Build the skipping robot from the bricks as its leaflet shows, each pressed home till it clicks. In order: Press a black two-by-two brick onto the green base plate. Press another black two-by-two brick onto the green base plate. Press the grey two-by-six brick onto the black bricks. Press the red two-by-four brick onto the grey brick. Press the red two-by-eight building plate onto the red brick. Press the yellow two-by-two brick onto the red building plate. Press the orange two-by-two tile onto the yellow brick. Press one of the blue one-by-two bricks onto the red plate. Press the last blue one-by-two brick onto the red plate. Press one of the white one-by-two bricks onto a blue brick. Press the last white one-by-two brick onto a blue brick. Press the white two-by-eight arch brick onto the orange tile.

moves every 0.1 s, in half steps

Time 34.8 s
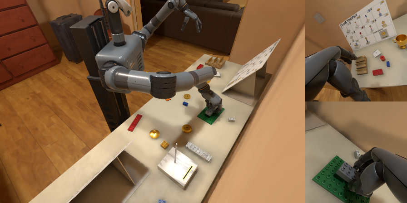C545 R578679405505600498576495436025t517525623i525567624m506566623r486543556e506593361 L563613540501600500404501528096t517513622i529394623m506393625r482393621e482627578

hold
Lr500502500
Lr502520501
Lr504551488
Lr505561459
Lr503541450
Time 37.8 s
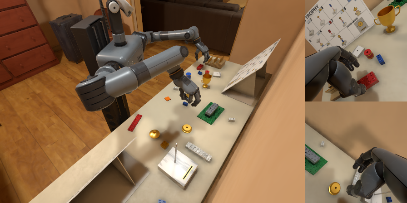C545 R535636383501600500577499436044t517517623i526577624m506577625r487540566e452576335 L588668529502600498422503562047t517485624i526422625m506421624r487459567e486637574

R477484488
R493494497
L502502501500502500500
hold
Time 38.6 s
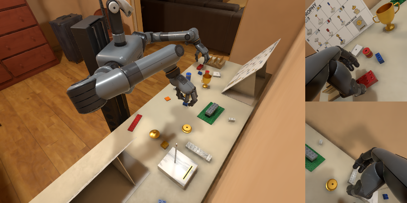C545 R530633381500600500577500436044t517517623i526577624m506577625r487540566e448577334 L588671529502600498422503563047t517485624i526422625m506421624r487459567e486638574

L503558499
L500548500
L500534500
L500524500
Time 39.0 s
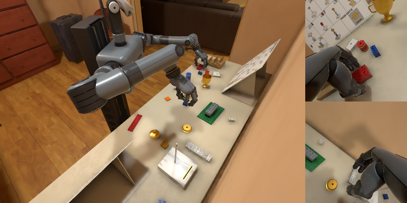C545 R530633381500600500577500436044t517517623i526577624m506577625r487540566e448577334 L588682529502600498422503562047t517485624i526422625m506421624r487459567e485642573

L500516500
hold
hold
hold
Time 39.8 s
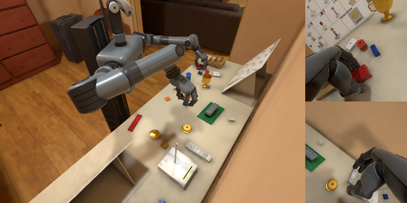C545 R530633381500600500577500436044t517517623i526577624m506577625r487540566e448577334 L589683529502600498422503562038t517481623i526427625m506426624r487459567e485642573

Lt500496500i500505500m500505500
Li500505500m500505500
Lt500496500i500505500m500505500
Lt500501500i500505500m500505500
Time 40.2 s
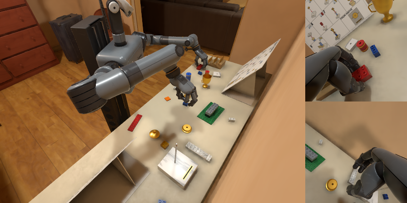C545 R530633381500600500577500436044t517517623i526577624m506577625r487540566e448577334 L588683529502600498422503562029t517478624i525432625m506432625r487459567e485642573

Lt500494499i500503499m500503499
Lt502478494i499509497m500508496r500500497
Lt504464488i499514495m500513494
Lt504463486i499517494m500516493r500500497
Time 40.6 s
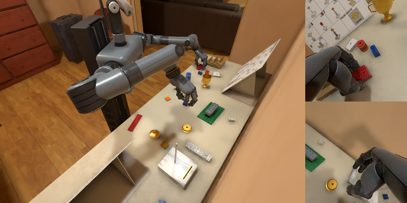C545 R530633381500600500577500436044t517517623i526577624m506577625r487540566e448577334 L588683529502600498422503562026t517476623i525434624m506434624r487459565e485642573

Lt504463485i498519493m500518492r500500497
Lr500500497
L500498500r500500497
L500484500r500500497
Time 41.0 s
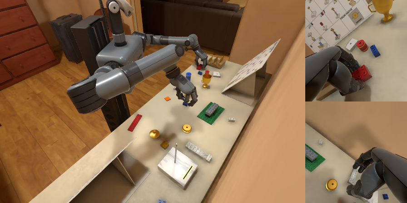C545 R530633381500600500577500436044t517517623i526577624m506577625r487540566e448577334 L588683529502600498422503562025t516475623i525434624m506433624r487459561e485642573

L499468497
L499450482r500499497
L496440464
L494438437
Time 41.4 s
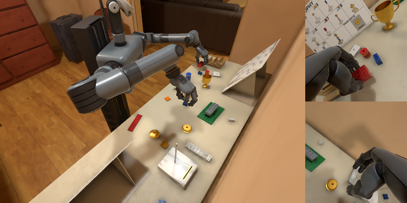C545 R530633381500600500577500436044t517517623i526577624m506577625r487540566e448577334 L588673525503600498422503562025t516475623i525434624m506433624r487459557e487639574

L493444414500502500500t506463485r500499499
L491450403
L490456400500504500500
L490462400
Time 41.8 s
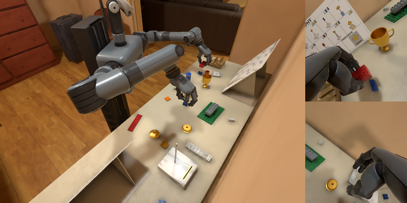C545 R530633381500600500577500436044t517517623i526577624m506577625r487540566e448577334 L586662505503600498423503564025t517475623i525434624m506434624r486458557e496635572

L491464398
L492466397500502500500
L490468396498504499500
L489474393498504499500
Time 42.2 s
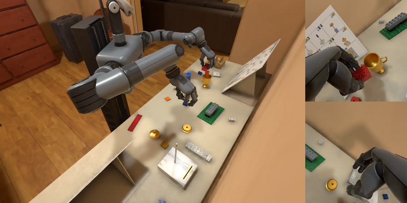C545 R530633381500600500577500436044t517517623i526577624m506577625r487540566e448577334 L585654482502600498424503565025t517475623i525434624m506434624r486458557e511632566

L489480393
L492484392498502499500
L492490392498504499500
L490496391
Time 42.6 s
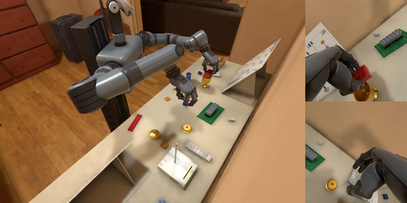C545 R530633381500600500577500436044t517517623i526577624m506577625r487540566e448577334 L583651458502600498425503567025t517475623i525434624m506434624r486458557e526635552

L488502391500502500500
L488506391
L490510391498504499500
L492514392
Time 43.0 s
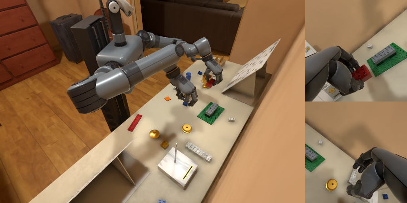C545 R530633381500600500577500436044t517517623i526577624m506577625r487540566e448577334 L581652434502600498427502568025t517475623i525434624m506434624r486458557e538638533

L491516394499502497500
L490522396499502497500
L489530402498502499500
L493538425498502499500
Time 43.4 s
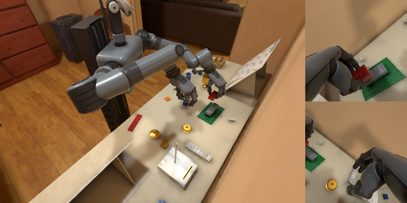C545 R530633381500600500577500436044t517517623i526577624m506577625r487540566e448577334 L579657411502600498428503569025t517475623i525434624m506434624r486458557e543639513

L496540453498502499500
L500536480
L500530496
L502518501
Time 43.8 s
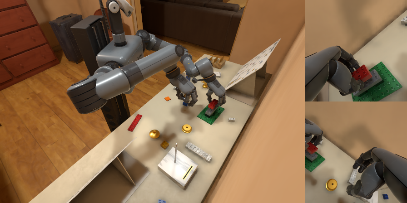C545 R530633381500600500577500436044t517517623i526577624m506577625r487540566e448577334 L578665405502600498428503570025t517475623i525434624m506434624r486458557e542642509

hold
hold
L499500502
hold
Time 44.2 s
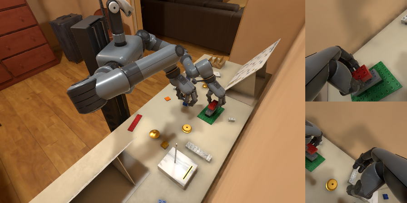C545 R530633381500600500577500436044t517517623i526577624m506577625r487540566e448577334 L579666405502600498428503570025t517475623i525434624m506434624r486458557e541643509

hold
L502510505
L503522508501498503500
L504520506
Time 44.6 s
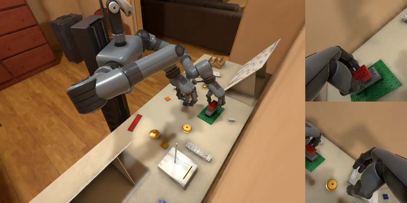C545 R530633381500600500577500436044t517517623i526577624m506577625r487540566e448577334 L579668406502600498428503569025t517475623i525434624m506434624r486458557e541644510

L502512501
L500506500
L500506500
L500506500e500496504
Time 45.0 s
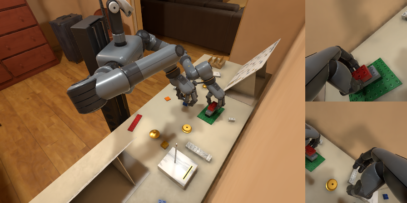C545 R530633381500600500577500436044t517517623i526577624m506577625r487540566e448577334 L579670406501600498428502569025t517475623i525434624m506434624r486458557e541645510

L499508502
hold
hold
L500504500
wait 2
L500508500
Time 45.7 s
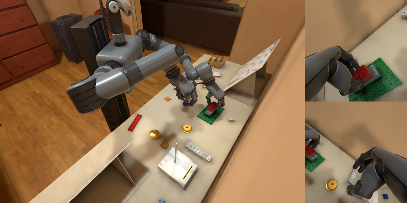C545 R530633381500600500577500436044t517517623i526577624m506577625r487540566e448577334 L579671406501600498428502569025t517475623i525434624m506434624r486458557e541644510

L500512500
L500518500
L500522500
R503502499 L500526500
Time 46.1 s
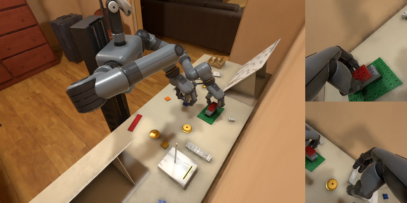C545 R530633381500600500577500436044t517517623i526577624m506577625r487540566e448577334 L579671406502600497428503569025t517475623i525434624m506434624r486458557e540644510

L500530500
L502532501
L500534500
hold
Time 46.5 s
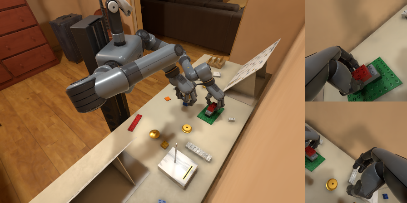C545 R529633381500600500577500436044t517517623i526577624m506577625r487540566e448577334 L579672406503600497428504569025t516476623i525434624m506434623r486458557e540645510

hold
L500516500502500501500t503471490i499514496m500513495
L498502499500500500500t501490498i500505499m500505499
L498498499t500501500i500499500m500499500
L498496499t500501500i500499500
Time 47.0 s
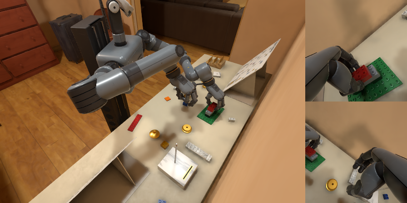C545 R530633381500600500577500436044t517517623i526577624m506577625r487540566e448577334 L579672406502600497428504569028t516478623i525433624m506433624r486458557e540645511

L498484499t500501500i500498500m500498500
L498470499500498500500t500501500i500498500m500498500
L493454501500492500500t500505500i501494500m500494500r500501502
L486446503500482500500t500506500i501492500m500492500r500501505
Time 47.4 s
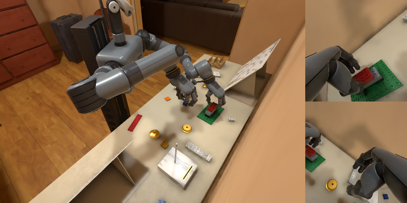C545 R530633381500600500577500436044t517517623i526577624m506577625r487540566e448577334 L578666406502600497426504567034t516480623i526430624m506430624r487458557e541643510

L468452504500474500500r500501505
L451466508502470501500t501502500r500501506
L444480509503474499500t501500500r500501505e501500487
L451490508503484499500
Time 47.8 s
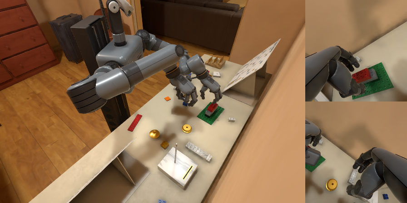C545 R530633381500600500577500436044t517517623i526577624m506577625r487540566e448577334 L569658407503600498414504551044t517484623i526424624m506423624r487460564e542642507

L470496505502492501500r500500502
hold
hold
hold
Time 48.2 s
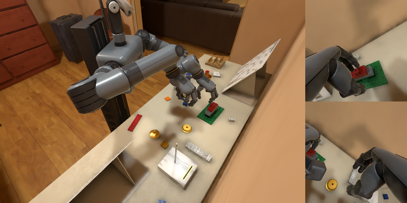C545 R530633381500600500577500436044t517517623i526577624m506577625r487540566e448577334 L565657408503600498412503548044t517484623i526423624m506423624r487460566e542643506

B500500499
B497500492
B491500479
B484501464
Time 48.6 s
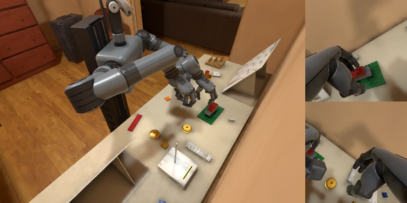C545 R529633380500600500576500435044t517517623i526577624m506577625r487540566e443577335 L564658406503600498413503549044t517484623i526423624m506423624r487460566e541643504

R492498499 L494498498 B478501450
R492498497 L492498497 B473501440
B470502433
B469502428
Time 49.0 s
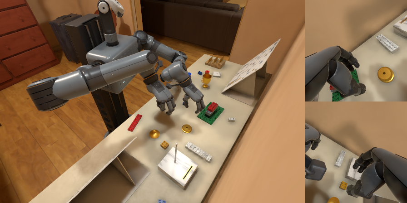C545 R501633369500600500562500422044t517517623i526577624m506577625r487540566e411577340 L541658388502600498424503564044t517484623i526423624m506423624r487460566e537643489

B468502428
L500500500 B469502431
B471502435
B474502443
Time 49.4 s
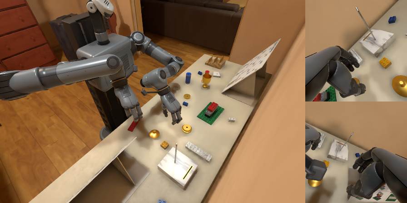C545 R468633363500600500544500410044t517517623i526577624m506577625r487540566e374577354 L511658373502600498439503579044t517484623i526423624m506423624r487460566e529643473

B479501455
L504500502 B485501468
B491500482
R506500499
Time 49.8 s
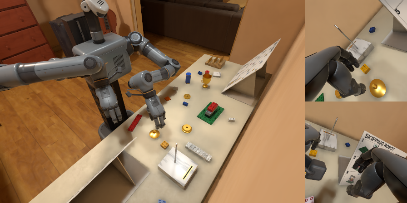C545 R450633363501600500534500406044t517517623i526577624m506577625r487540566e356577364 L495657369502600497448503585044t517484623i526423624m506423624r487460566e523643466

L504502500
hold
R500500502
R498500502
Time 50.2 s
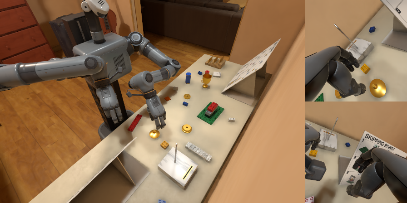C545 R451633363500600500535500406044t517517623i526577624m506577625r487540566e357577364 L495658369502600497448503585044t517484623i526423624m506423624r487460566e523643466

hold
hold
Lm500500501
Lt499502500i500497501m500502500
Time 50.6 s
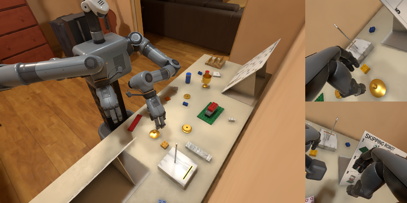C545 R451633363500600500535500406044t517517623i526577624m506577625r487540566e357577364 L495658369502600497448503585044t517484623i526423624m506423624r487460566e523643466

Lt500510501i501488502m500514492
Lt500520501i502479501m500527475
Lt500524499i502479499m500528458
Lt500518497i501484497m500517465
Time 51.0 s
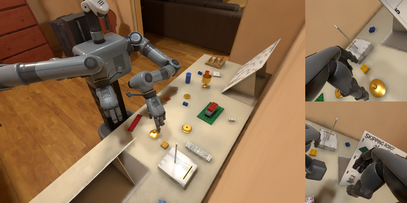C545 R451633363500600500534500406044t517517623i526577624m506577625r487540566e356577364 L495658369502600497448503585060t517503624i528403626m506451597r487460566e523643466

Li501492498m500505482
Lm500502493
Lm500500495
hold
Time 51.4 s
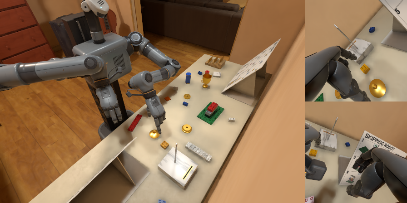C545 R451633363500600500534500406044t517517623i526577624m506577625r487540566e356577364 L495658369502600497448503585070t517512622i529394624m506457578r487460566e523643466

L502500502
hold
hold
hold
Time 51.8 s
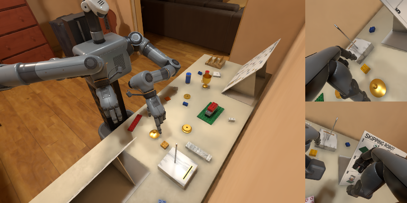C545 R451633363500600500534500406044t517517623i526577624m506577625r487540566e356577364 L495658369502600497448503585070t517512622i529394624m506456575r487460566e523643466

R505488489 L485504510t500492502i500502501
R509474477 L472510521500498500500t500486502i499508502
R514460464 L463514531500488500500t500484498i499511501
R519450453 L458516533500478500500t500488494i499512500
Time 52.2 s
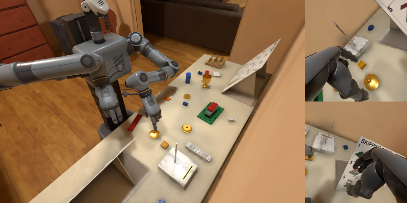C545 R453628359500600500534500406044t517517623i526577624m506577625r487540566e357576364 L490660373502600497445503583053t517499624i528403626m506456575r487460566e522645467

R521442443 L458516533502470500500t500490488i499510496
R521440441 L458516533502466502500t500489486i499511489
R518448449 L458516533502464502500t500496493i499512485e475510475
R514460462 L458514533502466502500t500496495i499509488e504460469
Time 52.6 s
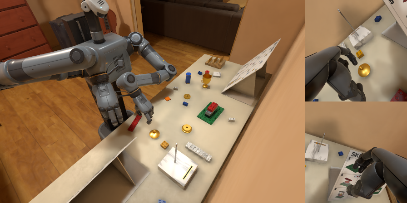C545 R458615345500600500534500406044t517517623i526577624m506577625r487540566e360575363 L479664381501600498424502565030t517486609i527422612m506456575r487460566e517649463

R508478481 L458516533502466500500t500497499i500501501e533400460
L462518535502464500500t501489497i500506502m500500497r500500498e531376454
R500498500 L464520535504464502500t500498500i500500499m500499500r500500501e510386452
L464520533504464502500t501495499i500506495m500500499r500500499e492404453
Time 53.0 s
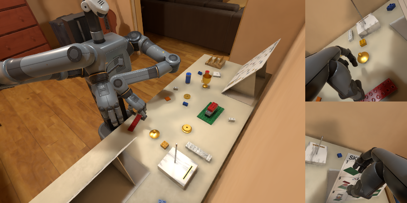C545 R459613344500600500534500406044t517517623i526577624m506577625r487540566e362574363 L471668389501600499410501543023t517480608i526425611m506456574r487460566e522627453

R500500500 L466524532502464502500t500505500i501496498m500500502r500500501e479430456
L467526528502468502500t500504500i500498499e475450463
L478530519502478502500m500500501e481464474
L489528509502490502500e488476485
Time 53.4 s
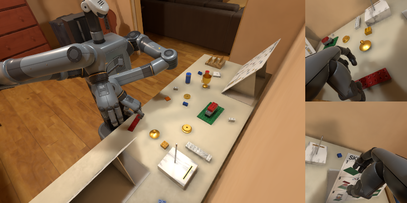C545 R459613344500600500534500406044t517517623i526577624m506577625r487540566e362575363 L465674393500600500403500524027t517483607i527424609m506456575r487460566e517615445

L498516504e495486495
L500506502e500496500
L500500500500500500500e500498500
Le498500498
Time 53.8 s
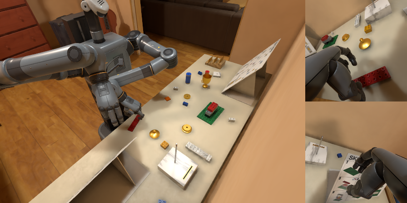C545 R459613344500600500534500406044t517517623i526577624m506577625r487540566e362574363 L464675394500600500403500523027t517483607i527424609m506456575r487460566e517613445

hold
hold
L498514498e495490495
L496532498500498500500e488476487
L496542498e484476484
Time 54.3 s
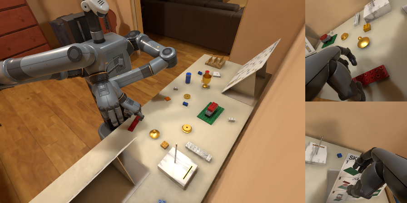C545 R459613344500600500534500406044t517517623i526577624m506577625r487540566e362574363 L464679394500600501403500523027t517483607i527424609m506456575r487460566e515611443

L498542496e484482486
L500534498e489492491
L500526500
L500518500
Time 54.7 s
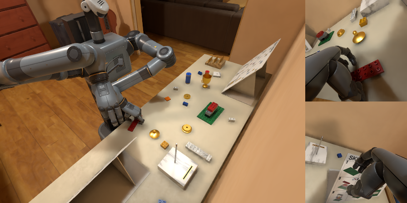C545 R459613344500600500534500406044t517517623i526577624m506577625r487540566e362574363 L464686393500600501403500522027t517483607i527424609m506456575r487460566e513609441

L500514502
hold
hold
hold
Lt500495500i500505500
